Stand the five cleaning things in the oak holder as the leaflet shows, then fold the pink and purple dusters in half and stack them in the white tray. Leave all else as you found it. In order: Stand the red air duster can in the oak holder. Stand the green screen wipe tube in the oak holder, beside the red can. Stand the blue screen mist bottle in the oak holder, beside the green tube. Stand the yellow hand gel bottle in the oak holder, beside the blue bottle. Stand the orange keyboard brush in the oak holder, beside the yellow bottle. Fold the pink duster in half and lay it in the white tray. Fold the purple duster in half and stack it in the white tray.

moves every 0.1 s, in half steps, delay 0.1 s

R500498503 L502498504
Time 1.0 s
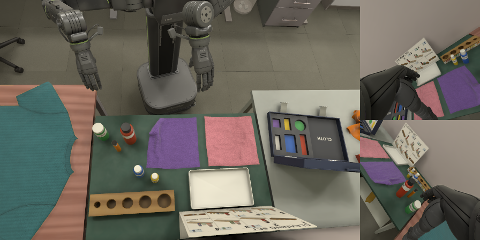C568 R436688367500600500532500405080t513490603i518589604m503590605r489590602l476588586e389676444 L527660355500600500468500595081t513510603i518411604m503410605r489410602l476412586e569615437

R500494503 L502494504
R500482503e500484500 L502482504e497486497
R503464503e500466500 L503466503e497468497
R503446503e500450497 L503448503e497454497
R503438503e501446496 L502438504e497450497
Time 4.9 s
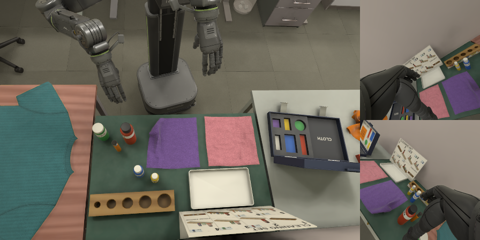C568 R464678350514599500531496405080t513490603i518589604m503590605r489590602l476588586e400662419 L527635355500600500468500595081t513510603i518411604m503410605r489410602l476412586e569589437

R541500481492498506500e515478465
R534498482493498507500e515476468
R529496483493500507500e515478471
R523496486493500507500e514476475
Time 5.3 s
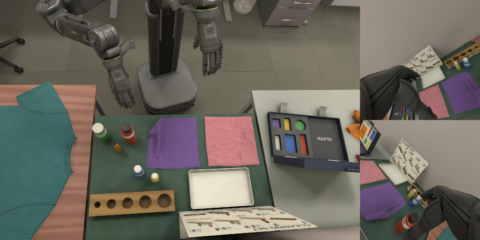C568 R471678345510599497532494406080t513490603i518589604m503590605r489590602l476588586e403658413 L527635355500600500468500595081t513510603i518411604m503410605r489410602l476412586e569589437

R519496488492502509500e511476478
R512496489493502507500e505476486
R508496491495502506500e505482488
R505496494496500504500e506486490
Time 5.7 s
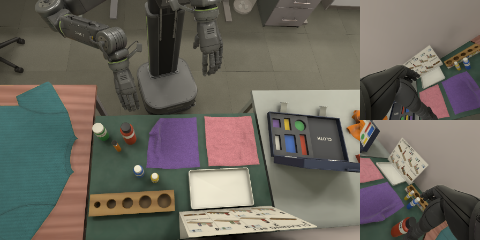C568 R474678343505600493532491406080t513490603i518589604m503590605r489590602l476588586e404654410 L527636355500600500468500595081t513510603i518411604m503410605r489410602l476412586e569590437

R504496496496500504500e502490494
hold
hold
hold
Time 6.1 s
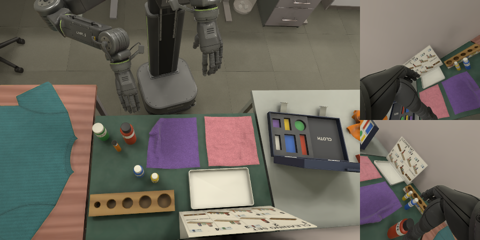C568 R474678341503600491532490406080t513490603i518589604m503590605r489590602l476588586e404653409 L527635355500600500468500595081t513510603i518411604m503410605r489410602l476412586e569589437

hold
hold
R503498505
R503496505
R503496505
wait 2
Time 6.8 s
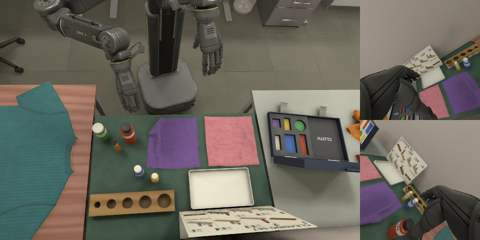C568 R475677342503600491532490406080t513490603i518589604m503590605r489590602l476588586e404653409 L527635355500600500468500595081t513510603i518411604m503410605r489410602l476412586e569589437

hold
B505501497
B514503492
B524505486
B532506480
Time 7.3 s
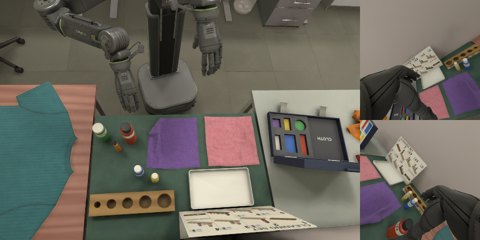C568 R474677340503599490530490405080t513490603i518589604m503590605r489590602l476588586e406653406 L527635353500600500470500595081t513510603i518411604m503410605r489410602l476412586e571590431

B540507476
B547508472
B552509469
B554509467
